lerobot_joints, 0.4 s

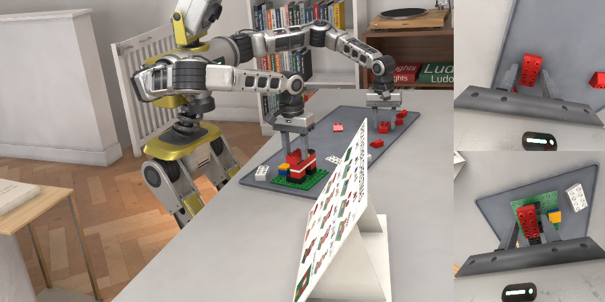R joints 106 23 -113 96 -77 72 -23, 444 -69 102, 0 0 -100, -100 -2 0, 46. L joints 93 56 -112 74 97 -71 -58, 500 399 25, 0 0 -100, -96 -27 0, 46. Torso joints 349. Base. Camera 1234 -1235 717, -62 69 -38, 77 62 -13
{"right_j1.pos": 105.9, "right_j2.pos": 22.6, "right_j3.pos": -112.6, "right_j4.pos": 95.9, "right_j5.pos": -76.7, "right_j6.pos": 72.4, "right_j7.pos": -22.9, "right_grip.pos": 42, "left_j1.pos": 92.9, "left_j2.pos": 56.0, "left_j3.pos": -112.4, "left_j4.pos": 74.0, "left_j5.pos": 97.4, "left_j6.pos": -71.3, "left_j7.pos": -57.7, "left_grip.pos": 42, "t1.pos": 348.6, "forward.pos": 0.0, "left.pos": 0.0, "turn_left.pos": 0.0}

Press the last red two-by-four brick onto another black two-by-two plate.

{"right_j1.pos": 105.9, "right_j2.pos": 22.6, "right_j3.pos": -112.6, "right_j4.pos": 95.9, "right_j5.pos": -76.7, "right_j6.pos": 72.4, "right_j7.pos": -22.9, "right_grip.pos": 42, "left_j1.pos": 92.9, "left_j2.pos": 56.0, "left_j3.pos": -112.4, "left_j4.pos": 74.2, "left_j5.pos": 97.4, "left_j6.pos": -71.3, "left_j7.pos": -57.5, "left_grip.pos": 1, "t1.pos": 348.6, "forward.pos": 0.0, "left.pos": 0.0, "turn_left.pos": 0.0}
